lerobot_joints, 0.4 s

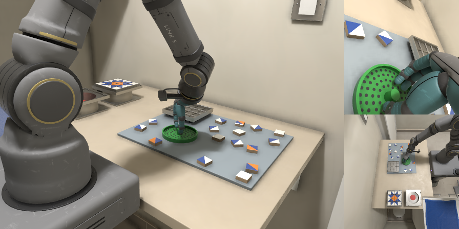R joints 9 20 -5 124 69 36 -117, 444 14 33, 0 0 -100, 68 73 0, 30, tips 13 18 104, 18 60 105, 3 60 105. Torso joints 573. Base. Camera -129 -400 346, 74 57 -36, 62 -78 3
{"j1.pos": 8.5, "j2.pos": 20.0, "j3.pos": -4.7, "j4.pos": 124.3, "j5.pos": 68.6, "j6.pos": 35.8, "j7.pos": -117.4, "grip.pos": 37, "thumb_x.pos": 13.1, "thumb_y.pos": 17.8, "thumb_z.pos": 104.2, "index_x.pos": 17.7, "index_y.pos": 60.3, "index_z.pos": 104.9, "middle_x.pos": 3.2, "middle_y.pos": 60.4, "middle_z.pos": 105.0, "t1.pos": 572.7, "forward.pos": 0.0, "left.pos": 0.0, "turn_left.pos": 0.0}

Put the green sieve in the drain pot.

{"j1.pos": 9.1, "j2.pos": 21.6, "j3.pos": -4.0, "j4.pos": 124.4, "j5.pos": 70.8, "j6.pos": 35.1, "j7.pos": -120.0, "grip.pos": 37, "thumb_x.pos": 13.0, "thumb_y.pos": 18.0, "thumb_z.pos": 104.2, "index_x.pos": 17.7, "index_y.pos": 60.1, "index_z.pos": 104.6, "middle_x.pos": 3.2, "middle_y.pos": 60.5, "middle_z.pos": 104.9, "t1.pos": 572.7, "forward.pos": 0.1, "left.pos": 0.1, "turn_left.pos": 0.0}
